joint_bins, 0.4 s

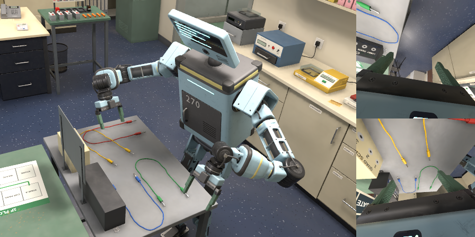R joints 58 55 -36 110 91 -92 -49, 433 -258 176, 2 46 -89, -100 -2 -4, 110. L joints 50 62 -30 122 54 -87 42, 480 352 182, 51 0 -86, 0 100 0, 110. Torso joints 494. Base. Camera 1315 937 1196, -63 -55 -54, -71 70 11

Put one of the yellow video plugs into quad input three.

127 128 125 123 138 119 110 255 128 128 128 128 128 128 128 255 128 128 128 128
